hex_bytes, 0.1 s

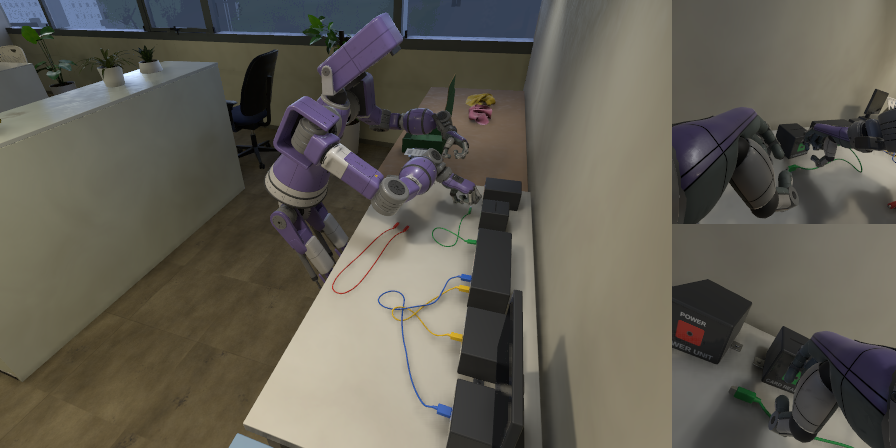R 441 765 1193, 25 97 -4, 82 -23 -52, 9, tips 18 29 106, 18 64 108, 6 43 74, -10 40 66. L 429 676 1397, -39 60 -70, -77 21 61, 9, tips 18 -30 106, 18 -64 108, 6 -44 74, -10 -40 66. Base. Camera 817, -3 57 82, 100 6 0

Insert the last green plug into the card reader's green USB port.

80F8108447D97E87BFE77800800800800800800800800800800800800800800800800800800E83800800800800800800800800800800800800800800800
